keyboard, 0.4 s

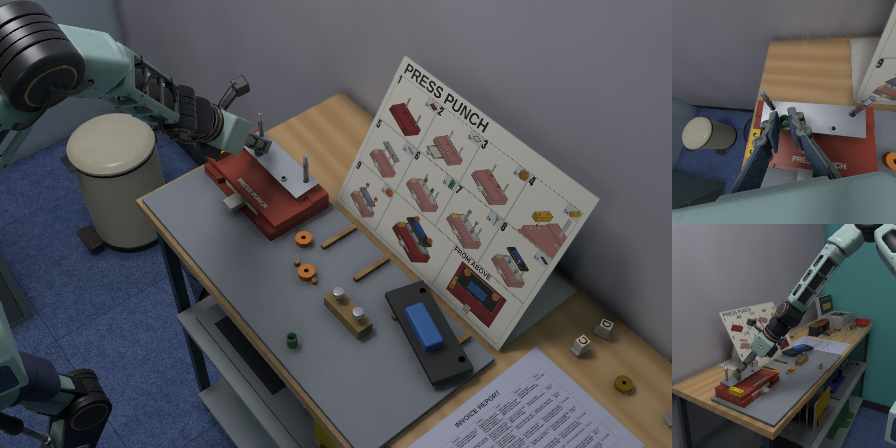R -148 1019 1056, 35 76 55, 85 -1 -53, 17. Base. Camera 1117, 0 76 64, 100 0 0

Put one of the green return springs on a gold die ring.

> d1 r8 x2
